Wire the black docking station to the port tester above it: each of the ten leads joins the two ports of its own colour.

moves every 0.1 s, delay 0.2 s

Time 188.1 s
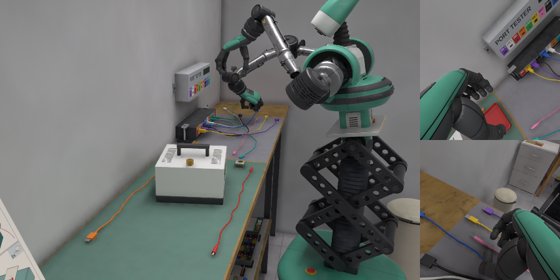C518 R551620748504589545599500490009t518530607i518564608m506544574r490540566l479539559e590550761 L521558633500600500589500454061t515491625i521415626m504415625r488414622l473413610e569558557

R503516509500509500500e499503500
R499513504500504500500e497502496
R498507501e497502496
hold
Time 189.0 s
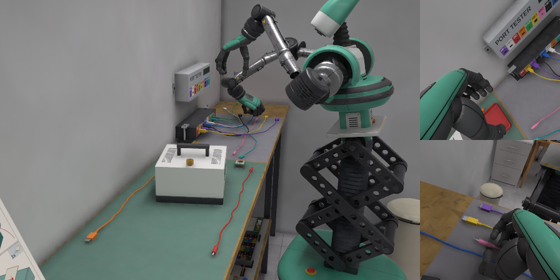C518 R553628752511589544597500475009t518530607i518564608m506544574r490540566l479539559e591552762 L521558633500600500589500454061t515491625i521415626m504415625r488414622l473413610e569558557

R509515501500499503500
R505514501500499502500
R502511500500500501500
R500506500
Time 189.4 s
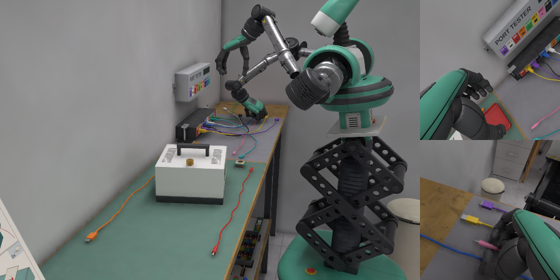C518 R556633752506589545597506476009t518530607i518564608m506544574r490540566l479539559e593553765 L521558633500600500589500454061t515491625i521415626m504415625r488414622l473413610e569558557

hold
R500501500i500500501
hold
Rt500502500i500498501
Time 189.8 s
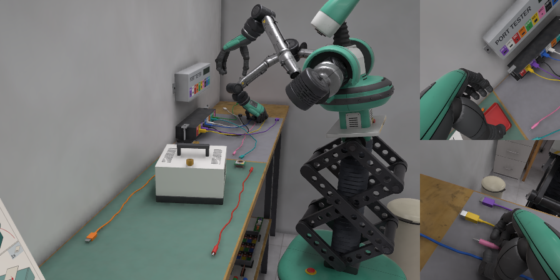C518 R556635752506589545597506475009t518530607i518564607m506544574r490540566l479539559e593554765 L521558633500600500589500454061t515491625i521415626m504415625r488414622l473413610e569558557

Rt500505500i500496501
hold
Ri500496501
Rt500502500i501495501
hold
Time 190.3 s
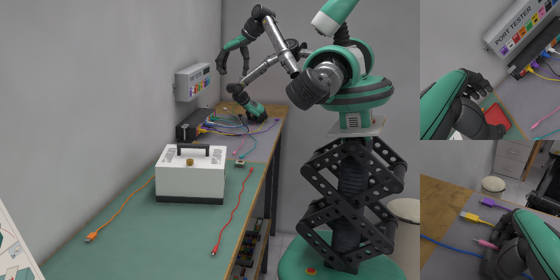C518 R556635752506589545597506475003t518534607i518560608m506544574r490540566l479539559e593554765 L521558633500600500589500454061t515491625i521415626m504415625r488414622l473413610e569558557

Rt500502500i501495500
Rt500502500i500495500
Rt500503500i500497500
Rt500500498i500498499
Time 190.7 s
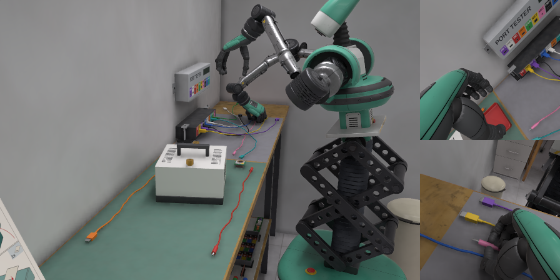C518 R556635752506589545597506475000t518535607i519555608m506544574r490540566l479539559e593554765 L521558633500600500589500454061t515491625i521415626m504415625r488414622l473413610e569558557

Rt500504497i501496497m500500498r500500498l500501499
Rt500506496i501493496m500500497r500500497l500500497
Rm500500497l501500497
Rm500500497r500500497l501500497
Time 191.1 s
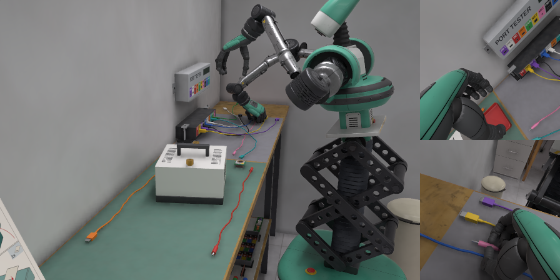C518 R556636752506589545597506475000t518536606i519554607m506544572r490540565l479539558e593554765 L521558633500600500589500454061t515491625i521415626m504415625r488414622l473413610e569558557

Rm500500497r500500497l501501497
Rm500500497
Rm500500497r500500497l500500498
Rm500500497r500500497l500500498
